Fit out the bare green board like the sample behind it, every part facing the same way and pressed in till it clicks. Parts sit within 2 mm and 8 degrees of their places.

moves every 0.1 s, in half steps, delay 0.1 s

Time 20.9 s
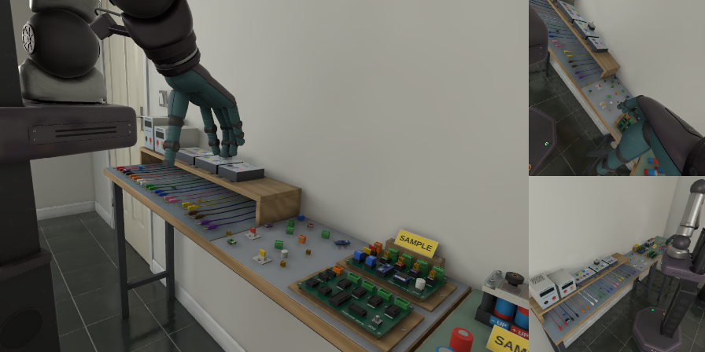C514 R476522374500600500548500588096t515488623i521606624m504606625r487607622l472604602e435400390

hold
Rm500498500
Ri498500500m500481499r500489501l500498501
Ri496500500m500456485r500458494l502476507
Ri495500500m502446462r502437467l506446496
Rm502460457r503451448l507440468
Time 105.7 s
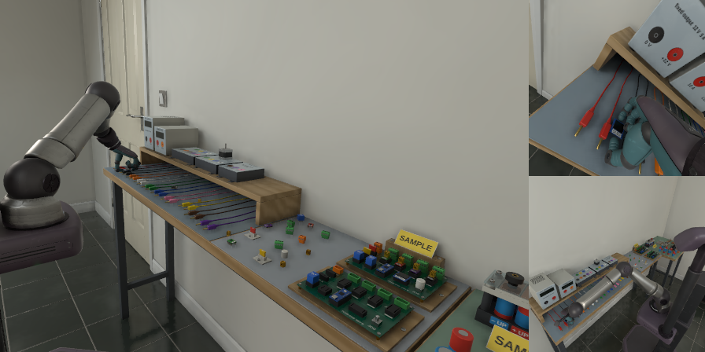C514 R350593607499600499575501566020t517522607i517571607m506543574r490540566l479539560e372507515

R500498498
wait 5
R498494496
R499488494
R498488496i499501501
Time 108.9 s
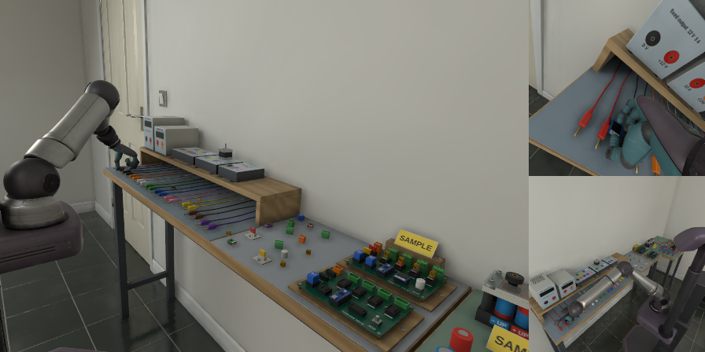C514 R350591607499600499575502566012t518527607i518565608m506544570r490540561l479539556e372507514

hold
Rm500501498r500501499l500501499
hold
Rr499501499l500501499
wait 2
R500474496
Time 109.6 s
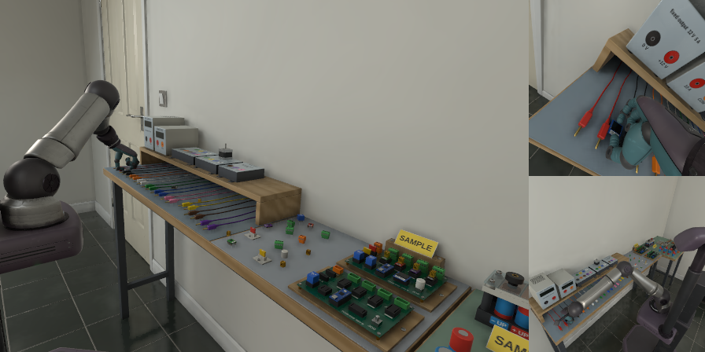C514 R350591607499600499575502566012t518527607i518565608m506545566r490541559l478541553e372507514

R502448496
R500424498502502500500
R500418498
R500432498
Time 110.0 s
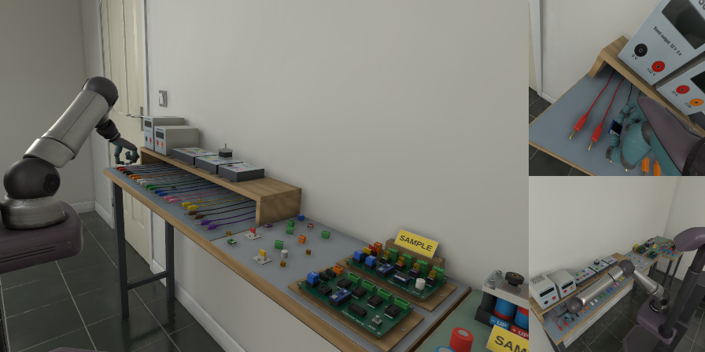C514 R350583607499600499576501566012t518527607i518565608m506545566r490541559l478541553e372504512

R500452496
R500480498
R500498498
R498506498
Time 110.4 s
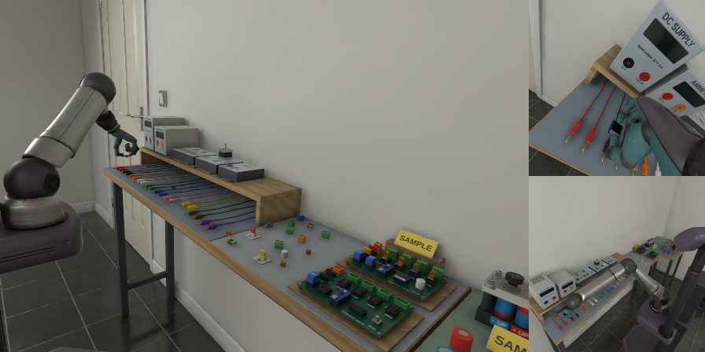C514 R350575607499600499576501565012t518527607i518565608m506545566r490541559l478541553e371501510

hold
hold
hold
B500499500
B500493500
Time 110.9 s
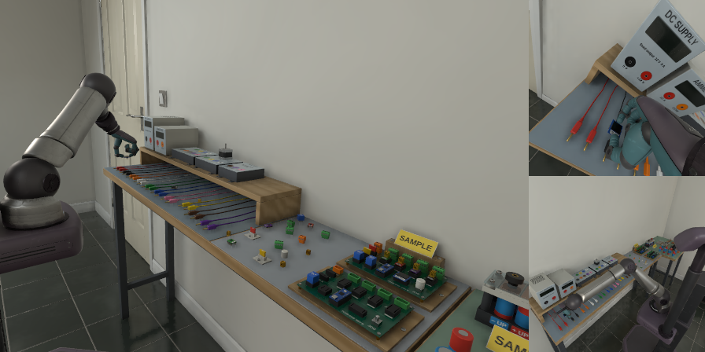C514 R350576607499600499576501565012t518527607i518565608m506545566r490541559l478541553e371501510

B500481500
B500468500
B500456500
B500447500
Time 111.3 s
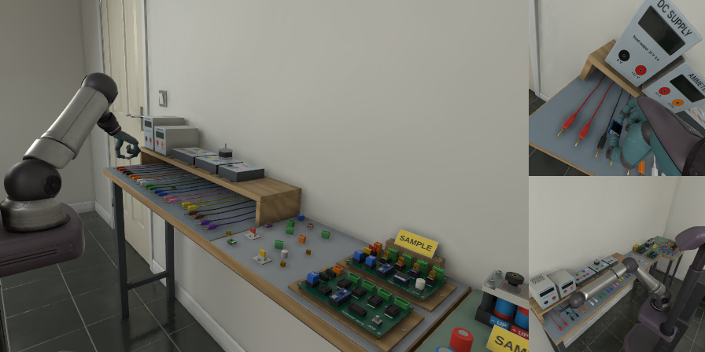C514 R355576601499600499576501565012t518527607i518565608m506545566r490541559l478541553e376501504

B500441500
R500498498 B500438499
B500439499
B500442500
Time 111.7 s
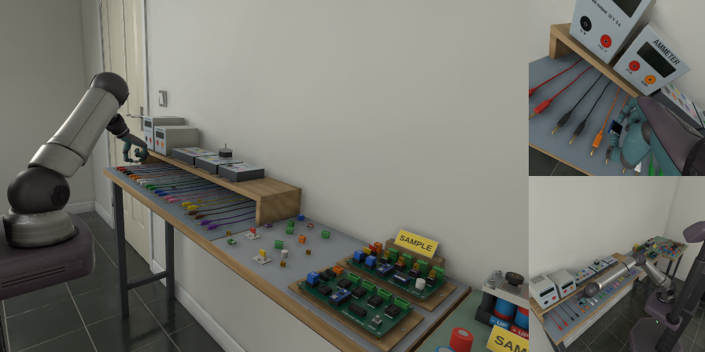C514 R372576582499600499576501565012t518527607i518565608m506545566r490541559l478541553e393501485

B500449500
B500457500
B500469500
B500481500
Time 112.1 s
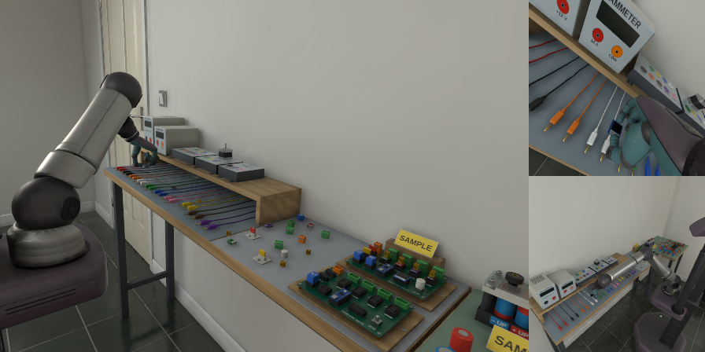C514 R387576565499600500576501565012t518527607i518565608m506545566r490541559l478541553e408502468

hold
hold
hold
hold
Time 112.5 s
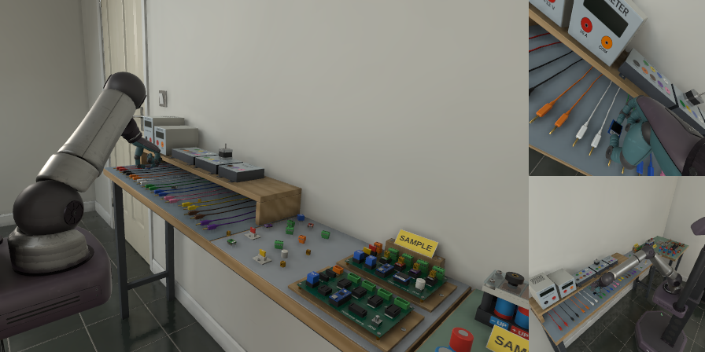C514 R390576561499600499576501565012t518527607i518565608m506545566r490541559l478541553e411502465

hold
hold
hold
R519496474
